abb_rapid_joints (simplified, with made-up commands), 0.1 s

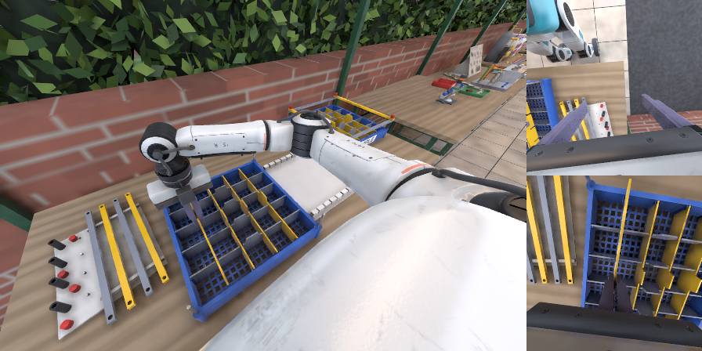R joints 77 22 -80 90 -99 95 71, 466 -74 111, -4 0 -100, -8 -100 0, 3. L joints 122 78 -96 116 107 -109 41, 350 370 298, 0 0 -100, 0 100 0, 128. Torso joints 385. Base. Head -38 44. Camera 134 -51 558, 56 -45 -70, -62 -78 0
T_ROB_R: MoveAbsJ [77.5,22.5,-80.4,90.2,-99.4,95.4,71.3], v10, fine, tool0;
T_ROB_R: g_MoveTo 3.2;
T_ROB_L: MoveAbsJ [121.9,77.5,-96.5,115.6,107.5,-109.0,40.8], v10, fine, tool0;
T_ROB_L: g_MoveTo 128.0;
Set_torso [385.2];
Set_base [0.0,0.0,0.0];
Set_head [-38.5,44.3];

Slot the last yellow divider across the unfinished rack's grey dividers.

T_ROB_R: MoveAbsJ [76.7,22.7,-80.8,90.4,-100.2,94.3,71.1], v50, fine, tool0;
T_ROB_R: g_MoveTo 0.4;
Set_base [-0.1,0.0,0.0];
